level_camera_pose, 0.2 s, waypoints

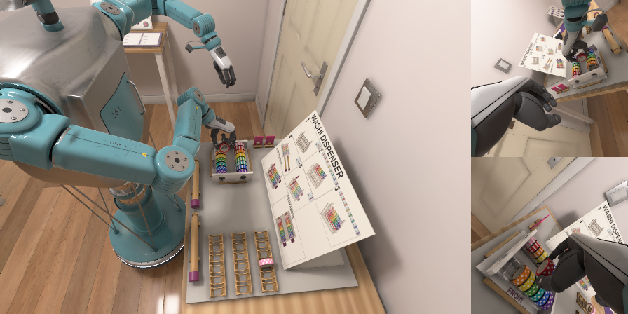R -19 654 582, 2 97 -22, 100 0 9, 21, tips 15 21 124, 16 71 125, 7 44 63. L -19 545 837, 17 99 2, -64 9 76, 16, tips 16 -31 124, 24 -62 125, 6 -62 125. Base. Camera 760, 3 78 63, 100 -4 0
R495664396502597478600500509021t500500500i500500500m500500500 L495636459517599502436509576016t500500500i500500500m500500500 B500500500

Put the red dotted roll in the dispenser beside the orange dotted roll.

R492665405503597475600500509006t501511498i501489498
